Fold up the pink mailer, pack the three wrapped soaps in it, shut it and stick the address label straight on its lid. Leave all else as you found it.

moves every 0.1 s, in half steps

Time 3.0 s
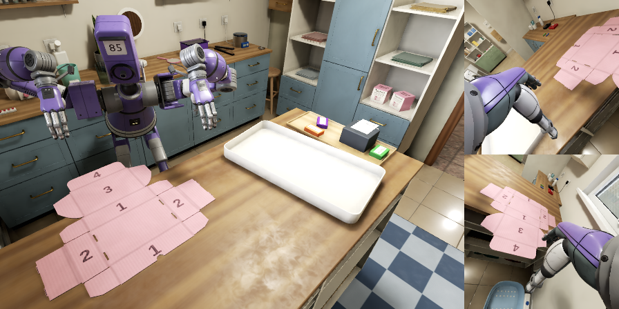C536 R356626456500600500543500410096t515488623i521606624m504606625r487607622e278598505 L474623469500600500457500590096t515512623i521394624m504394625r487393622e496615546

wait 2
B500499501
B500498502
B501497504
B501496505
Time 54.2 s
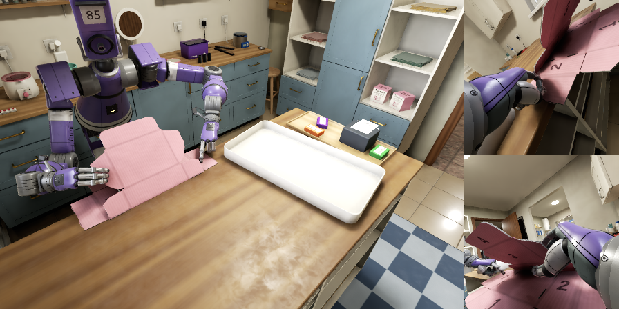C536 R398646419582532547556440443040t515519625i521574626m504573625r487572621e328682471 L477672480499598478504522597000t533422594i529390621m506460564r490462559e477628588

R535434438493498507500
R527444426492496509500m500501500r500502501 Li498522505
R513458417492496509500r500504501
R492472411490498508500r500504501
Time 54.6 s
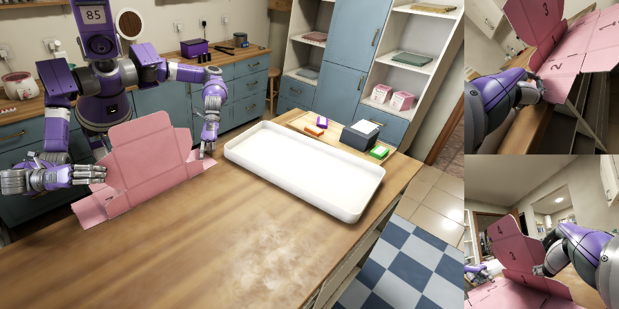C536 R403635404579540547561440449041t515519625i521575626m504574625r488572621e333667454 L477672480499598478504522597000t533422594i529390621m506460564r490462559e477628588

R478484418490498508500t500498500i500502500m500503500r500505501 L499522504
R481498443488498510500t500492500i500508500m500509500r500509501 L499506494
R494512470485496513500t500487500i500513500m500514500r500514500 L499490484i497522505
R500518482483494515500t500483500i500517500m500516500r500517500 L498480487
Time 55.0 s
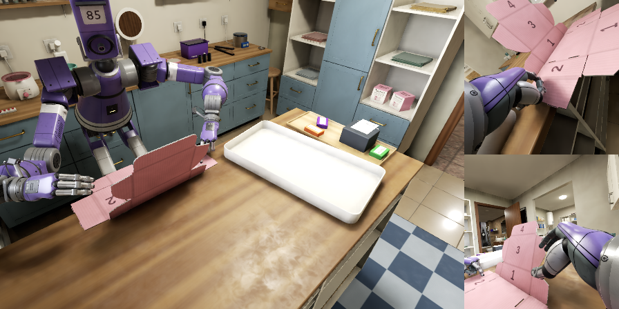C536 R399635392574550546567440456055t515512625i521582626m504582625r488582622e332655444 L477670478499598480504520598000t533422594i529399624m506460564r490462559e478628586

R501520486481494514500t500482500i500517500m500517500r500517499 L494474491506504499500
R499518485483494515500t500482499i500517499m500517500r500516500 L475480472504516499500i500503500
R499518485483494515500t500487498m500513500r500510500 L457488449502528498500i501488497
R499520484483494515500i500506499r500507500 L450496437502532500500i502483496
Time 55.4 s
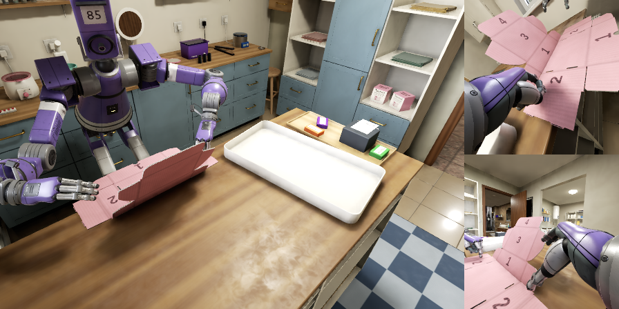C536 R399639388565563542576443467096t515490624i521604625m504603626r487603622e333648440 L472667472498599483516517597000t533422594i527408625m506460564r490462559e479629577

R499518484483494515500 L448496436500534500500i501485497e501508423
R499518485483494515500 L448494436500534500500i501491498e497504422
R498518487483494515500r500501500 L449496439500532500500i501495499
R499518485483494515500 L447498438500532500500
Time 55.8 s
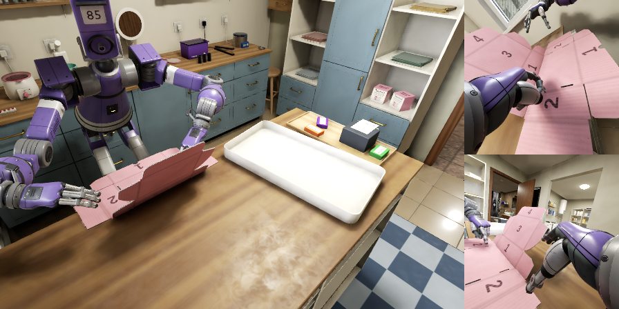C536 R398644385556575536583448478096t515488623i521604625m504606626r487606622e333642438 L461666459493599485539517590000t533422594i528392622m506460564r490462559e478631560

R501520486483494515500 L445496438500534500500
R501520486485494515500 L447496438500532500500
R500520488483494515500 L452502443500530500500
R500520488483492515500 L472520466498518500500
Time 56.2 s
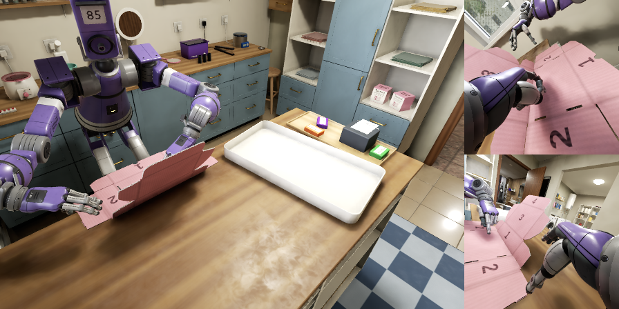C536 R398648382545584528589456488096t515488623i521604625m504606626r487606622e335636436 L449665446490599487560516578000t533422594i529391622m506460564r490462559e473633542

R504522489483492515500 L490536488
R507522493483494515500 L500536500e499510504
R507524495483494513500 L502526502
R509526496483494513500 L502522500
